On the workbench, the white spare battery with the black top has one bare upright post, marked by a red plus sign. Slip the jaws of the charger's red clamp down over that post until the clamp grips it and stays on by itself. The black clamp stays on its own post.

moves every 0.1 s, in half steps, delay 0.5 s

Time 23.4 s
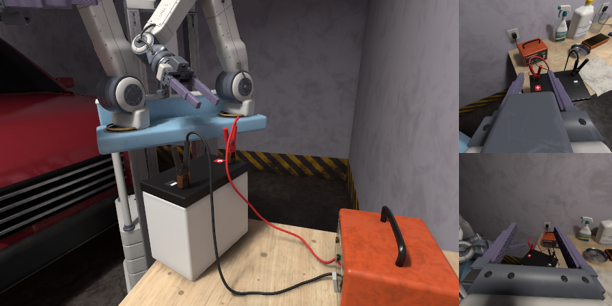C520 R442476373600507497496523403080e416440430 L490521399565550443435499424050e492442470

hold
hold
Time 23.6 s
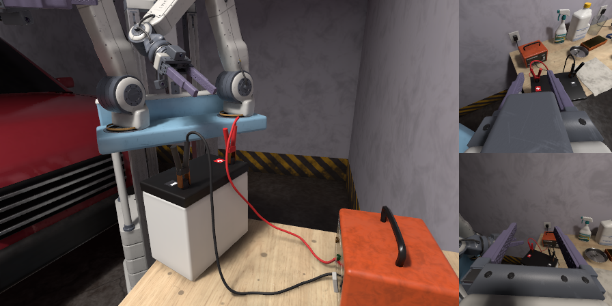C520 R442476373600507497495523403080e416440430 L489517400565550444435499424050e494441472

hold
hold
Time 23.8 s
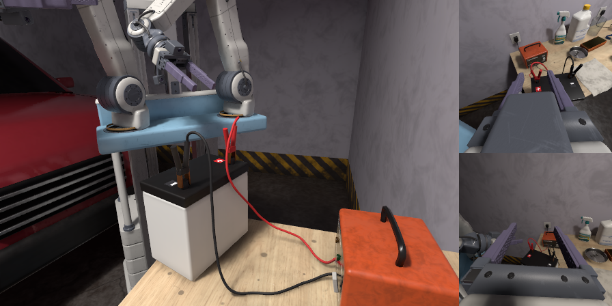C520 R442476373600507497495523403080e416440430 L489515400566550444435499424050e495441473

hold
hold
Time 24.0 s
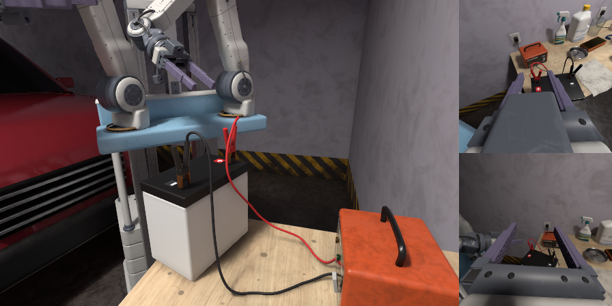C520 R442476373600507497495523403080e416440430 L489515400566550444435499424050e495441473

hold
hold
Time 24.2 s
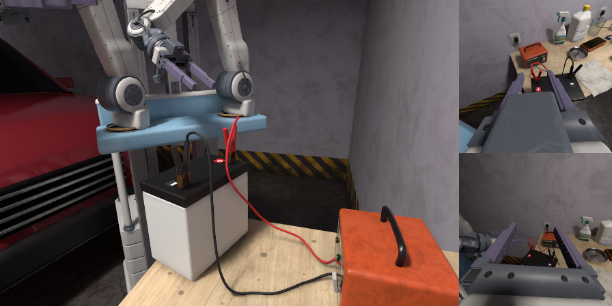C520 R442476373600507497495523403080e416440430 L489515400566550444435499424050e495441473

hold
hold
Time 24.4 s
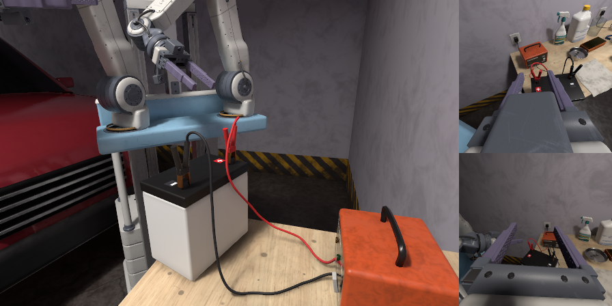C520 R442476373600507497495523403080e416440430 L489515400566550444435499424050e495441473

hold
hold
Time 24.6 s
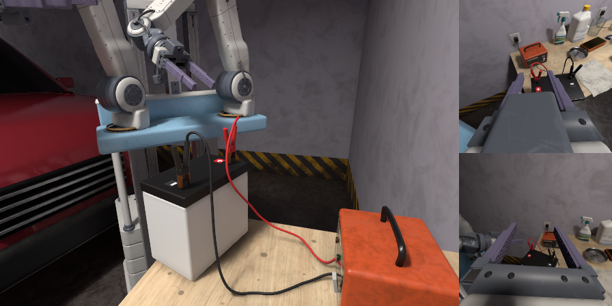C520 R442476373600507497495523403080e416440430 L489515400566550444435499424050e495441473

done
